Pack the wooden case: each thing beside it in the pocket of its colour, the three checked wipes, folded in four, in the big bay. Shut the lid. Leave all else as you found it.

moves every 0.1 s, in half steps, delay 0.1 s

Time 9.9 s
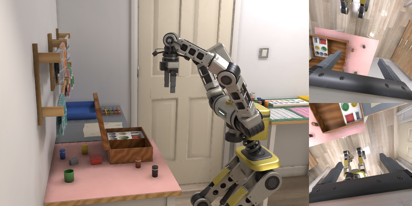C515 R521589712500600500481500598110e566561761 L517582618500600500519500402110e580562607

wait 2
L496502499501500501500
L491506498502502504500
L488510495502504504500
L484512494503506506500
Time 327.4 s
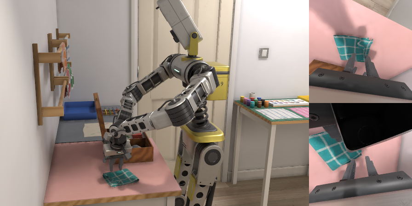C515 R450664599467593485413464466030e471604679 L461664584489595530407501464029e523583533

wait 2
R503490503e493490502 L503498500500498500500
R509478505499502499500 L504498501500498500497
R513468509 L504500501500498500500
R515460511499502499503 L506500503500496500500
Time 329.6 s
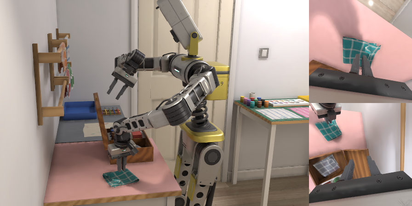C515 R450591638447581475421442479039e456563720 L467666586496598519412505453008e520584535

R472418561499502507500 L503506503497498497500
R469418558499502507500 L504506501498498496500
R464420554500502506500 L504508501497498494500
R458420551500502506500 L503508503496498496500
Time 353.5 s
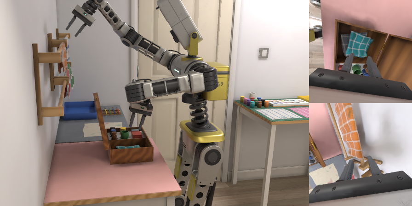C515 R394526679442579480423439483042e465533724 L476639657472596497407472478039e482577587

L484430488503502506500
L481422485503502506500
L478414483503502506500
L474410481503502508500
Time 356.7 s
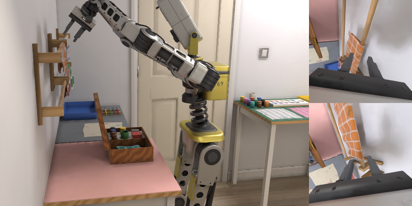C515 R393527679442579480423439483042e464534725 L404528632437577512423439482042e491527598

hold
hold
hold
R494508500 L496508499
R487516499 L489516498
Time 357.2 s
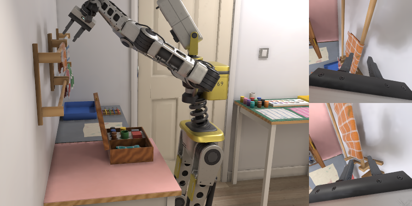C515 R393528679442579480423439483042e464534725 L403528632436576512423439483042e491527598

R482526499 L480526498
R477534498499500501500 L477532498
R476536497 L477534498
R476534497 L477534498
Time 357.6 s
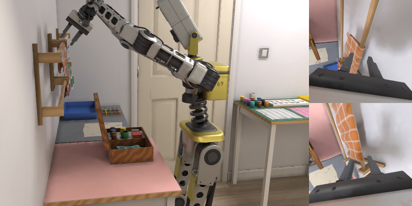C515 R389534679441578480423438483042e462538726 L399534632436576512423439483042e489531599

R477532495 L477532498
R480530495 L479530497
R483526498 L481528497
R484524496 L483524495
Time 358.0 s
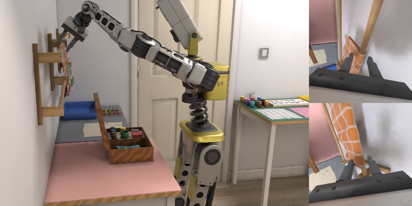C515 R384541678441578480423438483042e461542725 L394541631437576512423439483042e487534600

R487520496 L487520496
R490516496 L490516499
R493510499 L493510499
R497504500 L497506500
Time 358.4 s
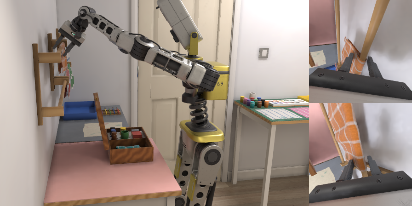C515 R381545678441578480423438483042e460543725 L392545631437576512423439483042e486536601

hold
R500500500
hold
hold
hold
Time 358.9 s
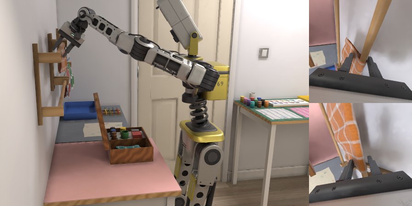C515 R381545678441578480423438483042e460544725 L391545631437576512423439483042e486536601

R500500500500500500486 L499500499501500501486
R501500499
hold
R501502501501500499500
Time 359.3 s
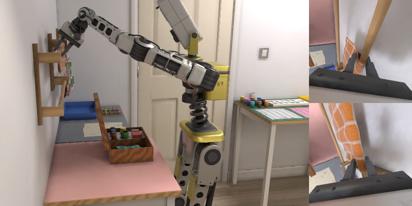C515 R381545677441578480423438483028e460544725 L391545631436576513423438482028e486536600

hold
hold
R501498501 L503500500
L504498501
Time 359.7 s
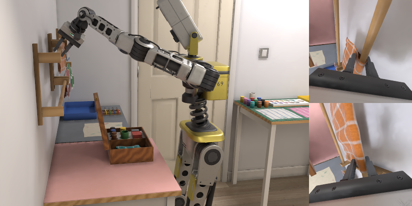C515 R381545678442579480423439483028e460543724 L391545631436576513423438482028e486536599

R503496500e506494505 L504496501
R506494500 L504492501
R507494501 L506492503
R504494501 L506492503
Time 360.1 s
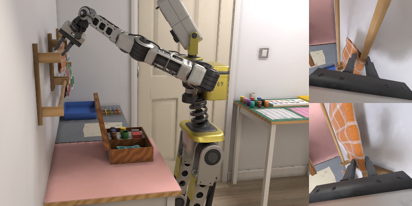C515 R382544678442579480423439483028e461542725 L392544631436576513423438482028e486536599

R504494501 L506494500
R504496501
L501498501
hold
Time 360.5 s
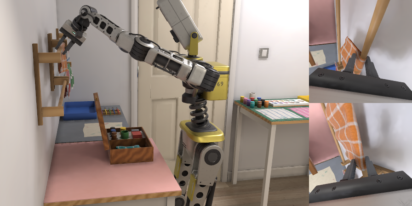C515 R383543678442579480423439483028e461542725 L393543631436576513423438482028e486536598

hold
hold
hold
hold
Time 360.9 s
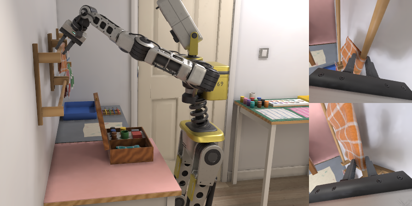C515 R383543678442579480423439483028e461542725 L393543631436576513423438482028e487536599

hold
hold
hold
hold
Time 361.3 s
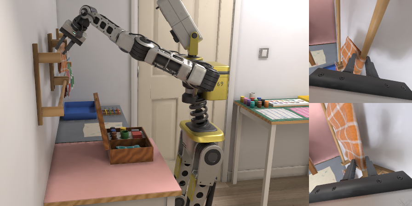C515 R383543678442579480423439483028e461542725 L393543631436576513423438482028e487536599

hold
hold
L499502499
L494506497499500499500
L491508498
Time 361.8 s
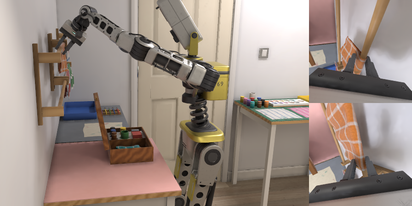C515 R383543678442579480423439483028e461542725 L392544631436576512423439483028e487536600

L493508499
L497508500
L501506499
L503502500
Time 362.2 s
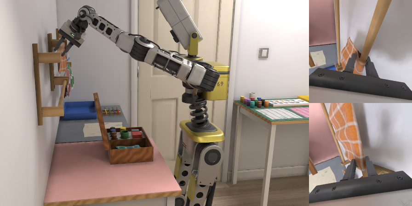C515 R383543678442579480423439483028e461542725 L392545631436576512423439483028e486536600

hold
L503500500
L504498501
L504496501
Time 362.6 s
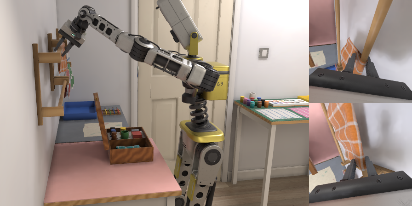C515 R383543678442579480423439483028e461542725 L392545631436576512423439483029e486536599

L506494503
L509492502
L509492502
L507492504
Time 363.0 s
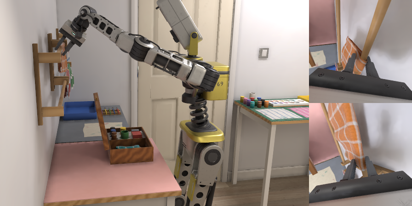C515 R383543678442579480423439483028e461542725 L393544631436576512423439483029e486536598

L506494503
hold
hold
hold
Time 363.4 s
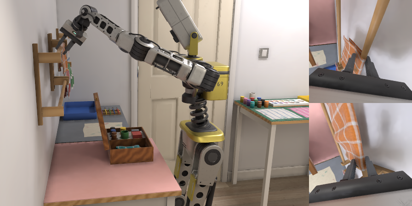C515 R383543678442579480423439483028e461542725 L394543631436576512423439483028e487536598

hold
hold
hold
hold
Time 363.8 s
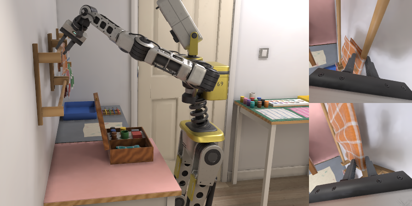C515 R383543678442579480423439483028e461542725 L394543631436576512423439483028e487536598

hold
hold
hold
hold
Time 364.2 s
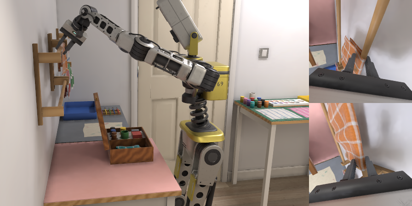C515 R383543678442579480423439483028e461542725 L394543631436576512423439483028e487536598

hold
R501496499500500500492 L500498503500502500492
R499494499499498501490 L499496501500502500490
R499494499500498503490 L499494501500500500490
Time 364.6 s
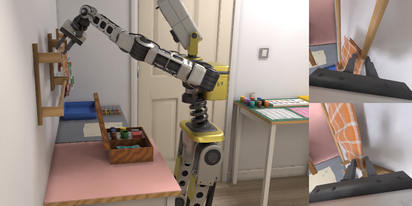C515 R382543678441578479424438483019e461541725 L393543631436576513423438483020e487535599

R503498500500500500490 L502498504500500500490
R501498501501500499491 L502500504500500500491
R503498500501500499491 L503500503500500500491
L503500503500502500491
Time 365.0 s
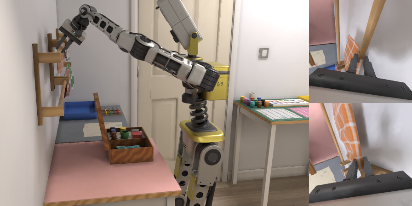C515 R382542678442579480423438482018e461541724 L393542631436576512423438483018e487535600

hold
hold
hold
R504496501 L504498504
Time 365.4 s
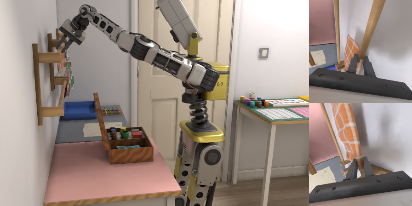C515 R382542678442579480423438482018e461541724 L393542631436576513423438483018e487535600

R504494501 L506494505
R507492501 L507492504
R509490502499500501500 L509490505500500500500
R510488501 L512488505
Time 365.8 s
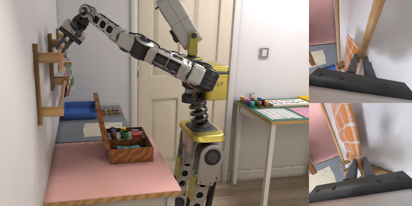C515 R382542678442579480423439482018e461541724 L393542631436576512423439483018e487535600

R511486502 L512486505
R513484504 L514484505
R513482504 L516482506
R516482504 L516480506
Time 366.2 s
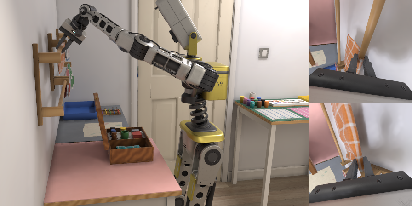C515 R382542678442579480423439482018e461541725 L393542631437576512423439483018e487534600

R516480504 L516480506
R516480504 L516480506
R516480504 L516480506
R516480504 L517480505
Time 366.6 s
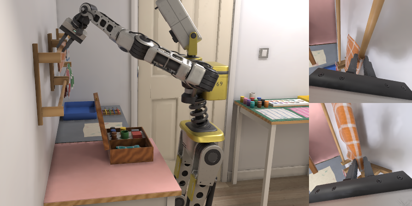C515 R383541678442579480423439482018e462540725 L394541631437577512423439483018e487534600

R516480504 L517480505
L516480506
hold
hold
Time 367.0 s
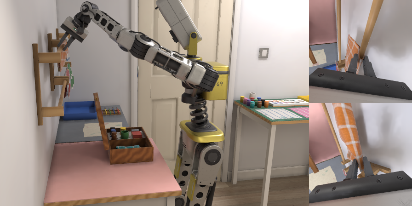C515 R386538678441578480423438483008e462539725 L396538632436576512423438483008e488533600

R499504501500500500495 L499502499500500500495
R493506499
hold
hold
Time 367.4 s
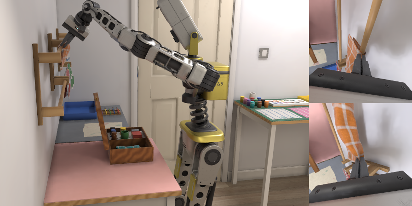C515 R385538678441578479423438483002e462539725 L396538632436576512423438483002e488533599

L500502500
hold
hold
hold
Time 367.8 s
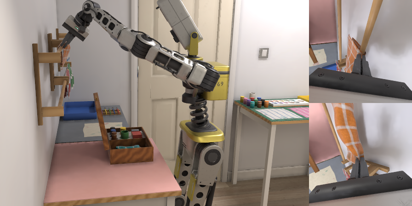C515 R385538678441578480423438483002e462539725 L396538632436576512423438483002e488533599

hold
hold
hold
hold
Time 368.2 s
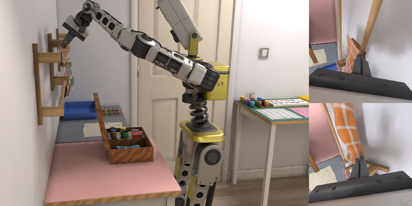C515 R385538678441578480423438483002e462539725 L396538632436576512423438483002e488533599

hold
hold
hold
hold
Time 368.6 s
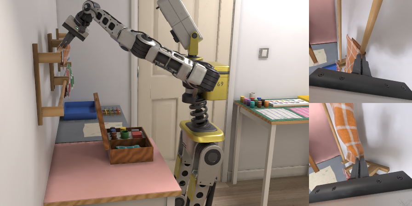C515 R385538678441578480423438483002e462539725 L396538632436576512423438483002e488533599

hold
hold
hold
hold
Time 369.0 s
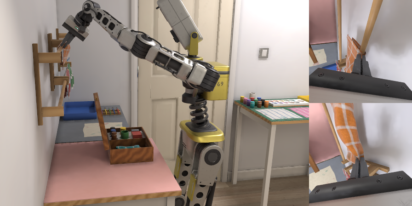C515 R385538678441578480423438483002e462539725 L396538632436576512423438483002e488533599

hold
R504496501 L503494500
R511488502500500503500 L510488501499500501500e506488487
R519480503 L517480502e509490478
R524476503500500503500 L526476502500500503500e506490473
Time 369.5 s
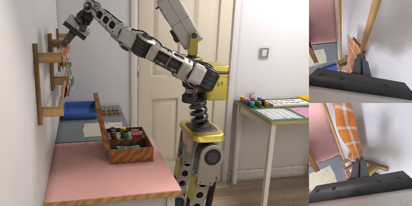C515 R388536679440578480424437483002e463539727 L398536632435575512424437483002e488531597

R531474501497500503500 L533474503499500504500
R540474501497500503500 L538474500499498504500
R551476498497498503500 L549474496497498503500
R558480493497498503500 L558478493496498502500
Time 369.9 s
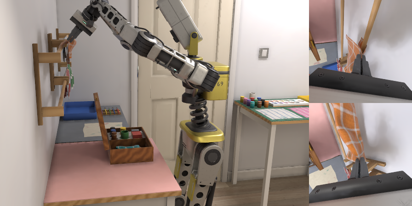C515 R396530679438576478426435483002e464538731 L407530632433573510426435484002e490529588

R563488490 L562486489497498500500
R566494484499498499500 L564494483497498500500
R567500471497498497500e508496512 L567502471497498497500
R568506462497498494500 L565506462497498494500
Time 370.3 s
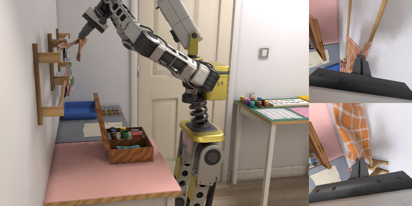C515 R410529675438575476426434484002e466538735 L421528628432573507427434484002e494529576

R564512450497500492500 L560512449495500493500
R561518439495500490500e498486482 L554520438497500492500
R558524431497500489500e500480479 L549526431498502490500
R556528429498500487500e497482468 L549528428498502490500
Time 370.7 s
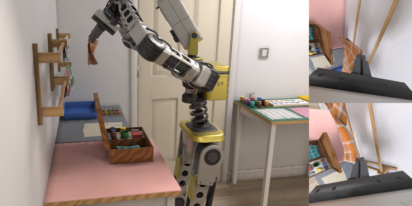C515 R424532662443578474422439485002e466535731 L433532615436577506423438485002e498532562

R555530428498502487500 L545530427498504490500e535522435
R553532427498504487500e495484458 L541532426497504489500
R552536425497504486500e498480458 L536536425497506489500
R549540428498506485500e496486451 L533540425498508487500
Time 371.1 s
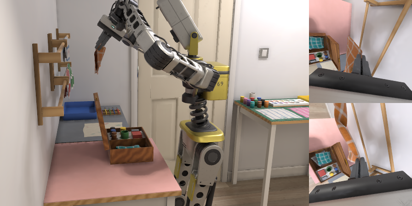C515 R436540646451583474416446489002e465531722 L442539599442581506418443489002e506538548

R548542430498508485500e493494445 L529542426498508487500
R545542430498510485500 L525542428497510486500
R542540436497510486500 L522538434498510487500
R538536443497510486500 L519536441498508487500
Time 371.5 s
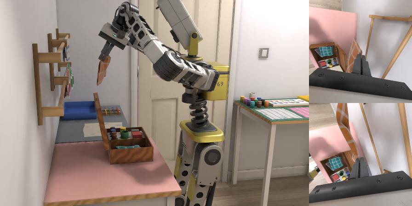C515 R446549631458588476410456496002e463531710 L448548583451587509413451496002e514546539

R529530453497508489500 L516530453498506490500
R521524465498504493500 L511524464498506493500
R515514478500502494500 L507514477498504496500
R509508487498502496500 L504508487497502497500
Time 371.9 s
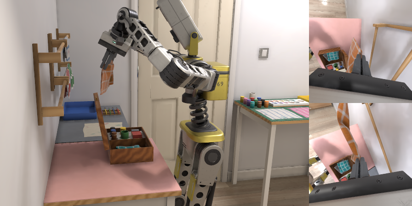C515 R451554623463590477408462500002e463532702 L451554575456589510410456501002e519550535

R504504493 L503504494
hold
R500500500
L500500500
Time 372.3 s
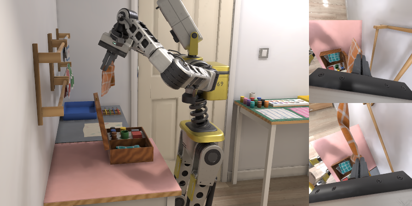C515 R451554622464590476407463501002e463532701 L451554574457590509410456501002e519550534

hold
hold
hold
hold
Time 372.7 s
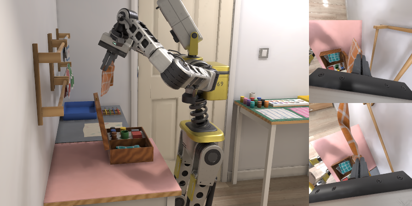C515 R451554622464590476407463501002e463532701 L451554574457590509410456501002e519550534

hold
hold
hold
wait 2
R507510495500506497500 L498510496500504497500
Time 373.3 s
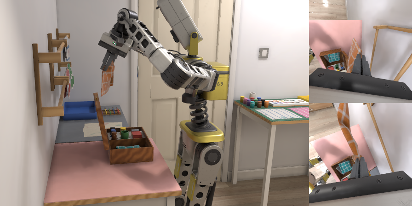C515 R451554622464590476407463501002e463532701 L451554574457590509410456501002e519550534

R515520492501512493500 L500522492500510494500
R524530489504514490500 L499532486500514492500
R528538487502518489500 L498538485500516492500
R533546484502522486500e502504474 L498546485498518490500
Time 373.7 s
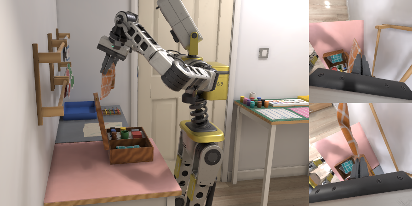C515 R455559620467592480406468509002e463533697 L451559572462592512409461509002e520553533

R537552483504524484500 L498552482495522487500
R541554478502526483500 L498556479495524487500
R543556477501528482500 L498558482495526487500e504518496
R544558475499528480500 L498558485492526488500e503516497
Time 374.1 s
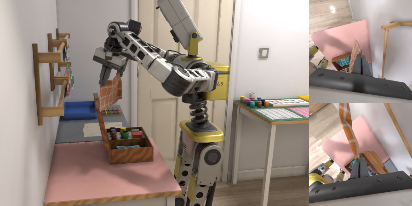C515 R464571616475596487406479526002e463536690 L450571568472595515408469525002e520558533

R543558474498526482500 L498558485492524488500e497516500
R544558473498526482500 L498560485492526488500
R544560470498526482500 L499560486492526490500
R544562470495526482500 L501562487492526490500
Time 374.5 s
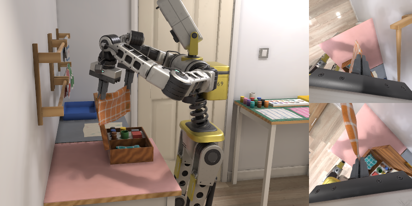C515 R473584610486599490411492546002e462543683 L450584564484598514413479545002e519562533

R545564468493528480500 L502564489491526489500
R545564465493526480500 L504564490491526492500
R545566463492526482500 L507566490491526492500
R545568460489526482500 L508566491491526492500
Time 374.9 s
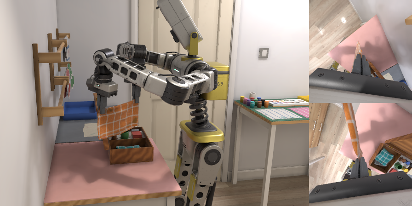C515 R483598602498599487422507563002e462552677 L450598562493599510423489562002e519567533

R545568460489526482500e503542479 L507566493491526492500
R544566461489526482500 L508568494491526492500
R542566460488524484500 L508568494490526493500
R539568460487522485500 L510568495490524493500e501518501
